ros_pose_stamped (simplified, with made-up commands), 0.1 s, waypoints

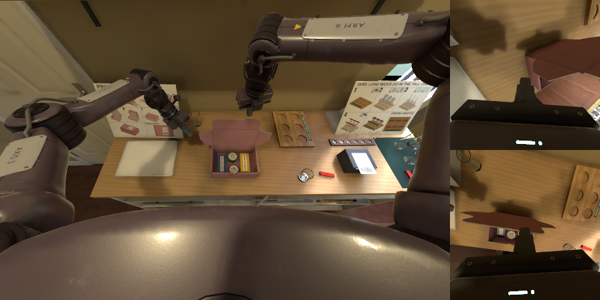R 543 -95 320, 17 0 -98, 26 -97 5, 0. L 546 169 175, -17 -47 -87, -29 -82 50, 0. Base. Head 0 60. Camera 125 1 762, 49 0 -87, 0 -100 0
right_pose: {position: {x: 0.5429, y: -0.0949, z: 0.3198}, orientation: {x: 0.988, y: 0.131, z: 0.086, w: 0.012}}
right_gripper: {position: 0.0000}
left_pose: {position: {x: 0.5465, y: 0.1692, z: 0.1748}, orientation: {x: 0.952, y: -0.164, z: -0.045, w: 0.254}}
left_gripper: {position: 0.0000}
base: {forward: 0.0000, left: 0.0000, turn_left: 0.000}
head: {pan: 0.001, tilt: 1.052}

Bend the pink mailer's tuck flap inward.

right_pose: {position: {x: 0.5414, y: -0.0952, z: 0.3201}, orientation: {x: 0.988, y: 0.128, z: 0.090, w: 0.009}}
left_pose: {position: {x: 0.5452, y: 0.1667, z: 0.1760}, orientation: {x: 0.953, y: -0.162, z: -0.047, w: 0.252}}
left_gripper: {position: 0.0001}
base: {forward: 0.0000, left: 0.0001, turn_left: 0.000}
head: {pan: 0.004, tilt: 1.051}
